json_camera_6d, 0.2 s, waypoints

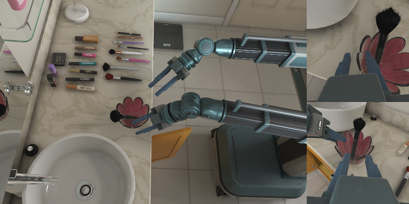R 5 -48 952, -75 65 11, -60 -74 30, 32. L -60 94 943, -75 35 56, -35 -93 11, 30. Camera 971, 10 -45 -89
{"right": {"position": [0.005, -0.048, 0.952], "rotation": [-0.278, -0.162, -0.947, -0.598, -0.742, 0.302], "gripper": 0.032}, "left": {"position": [-0.060, 0.094, 0.943], "rotation": [-0.562, 0.110, -0.820, -0.349, -0.930, 0.114], "gripper": 0.030}}

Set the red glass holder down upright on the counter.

{"right": {"position": [0.006, -0.048, 0.952], "rotation": [-0.278, -0.162, -0.947, -0.598, -0.742, 0.302], "gripper": 0.032}, "left": {"position": [-0.050, 0.087, 0.918], "rotation": [-0.435, 0.054, -0.899, -0.346, -0.932, 0.111], "gripper": 0.030}}
